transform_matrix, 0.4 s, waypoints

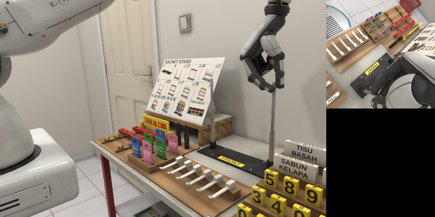R 747 -158 271, 11 -41 -91, -23 88 -42, 4, tips 21 52 177, 34 76 178, 9 79 179, -14 57 94, -31 55 85. Base. Camera 89 -515 376, 57 79 -22, 80 -60 -7
matrix: -0.967 -0.234 0.106 0.747 -0.257 0.877 -0.407 -0.158 0.002 -0.420 -0.907 0.271; gripper: 0.004; thumb: 0.021 0.052 0.177; index: 0.034 0.076 0.178; middle: 0.009 0.079 0.179; ring: -0.014 0.057 0.094; little: -0.031 0.055 0.085
base: 0.000 0.000 0.000

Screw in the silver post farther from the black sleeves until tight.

matrix: -0.986 -0.152 0.071 0.747 -0.168 0.893 -0.418 -0.159 0.000 -0.424 -0.906 0.271; gripper: 0.000; thumb: 0.025 0.085 0.164; index: 0.031 0.062 0.172; middle: 0.008 0.063 0.170; ring: -0.014 0.057 0.087; little: -0.029 0.057 0.078
